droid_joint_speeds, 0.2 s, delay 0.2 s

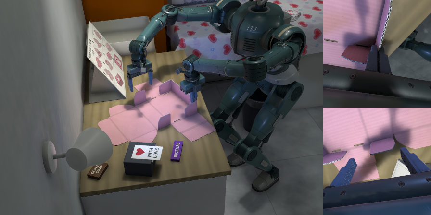R joints 101 17 -111 54 -72 83 -56, 608 -154 101, 1 -1 -100, 100 -1 1, 95. L joints 99 22 -105 96 -79 78 -18, 438 51 62, -6 -2 -100, -100 -1 6, 2. Torso joints 275. Base. Camera 1228 1227 1102, -37 -71 -60, -86 51 -7

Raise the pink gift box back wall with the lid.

[-0.19, -0.10, -0.02, -0.19, -0.05, -0.13, -0.09, 0.14, -0.06, 0.00, -0.04, 0.01, -0.06, -0.05, 0.01, 1.00, -0.001, 0.000, 0.000, 0.00]
